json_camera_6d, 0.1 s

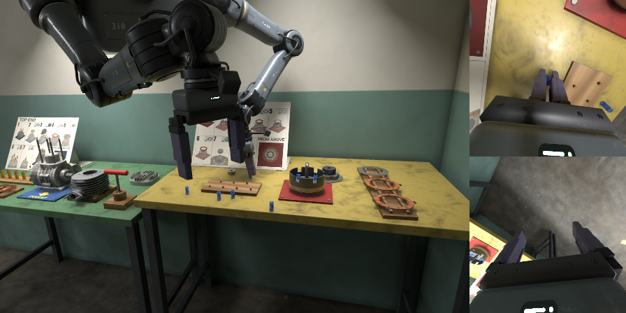R -37 10 505, 7 95 29, -79 23 -57, 94. L 65 57 1149, 24 93 27, -10 30 -95, 12. Base. Camera 431, -4 -96 -29
{"right": {"position": [-0.037, 0.010, 0.505], "rotation": [0.615, 0.183, -0.767, -0.785, 0.234, -0.573], "gripper": 0.094}, "left": {"position": [0.065, 0.057, 1.149], "rotation": [0.965, -0.206, -0.165, -0.099, 0.296, -0.950], "gripper": 0.012}, "base": [0.000, 0.000, 0.000]}

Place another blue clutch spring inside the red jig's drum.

{"right": {"position": [-0.036, 0.010, 0.505], "rotation": [0.615, 0.183, -0.767, -0.785, 0.235, -0.573], "gripper": 0.094}, "left": {"position": [0.084, 0.035, 1.126], "rotation": [0.967, -0.204, -0.153, -0.089, 0.291, -0.953], "gripper": 0.000}, "base": [0.000, 0.000, 0.000]}
